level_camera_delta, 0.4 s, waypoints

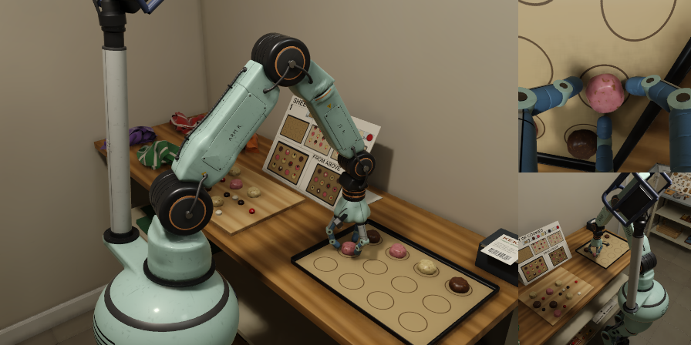R 231 769 1100, -1 100 0, -45 0 90, 51, tips 0 -34 146, 28 17 146, -29 17 146. Base. Camera 797, -1 44 90, 100 2 0

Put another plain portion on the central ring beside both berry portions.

R468455540500500500513t500493500i507504500m494504501 B500500500
